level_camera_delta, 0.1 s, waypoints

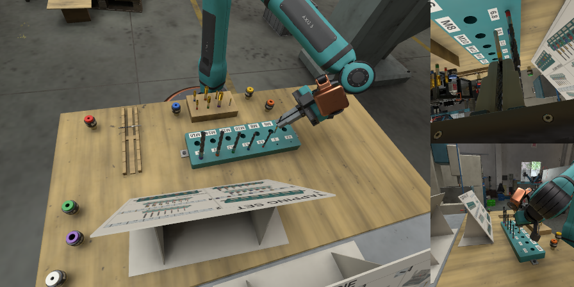R 259 501 431, -71 66 -22, 29 0 -96, 4. Camera 627, 9 83 56, 99 -11 0

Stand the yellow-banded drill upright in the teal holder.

R529539488497500511497
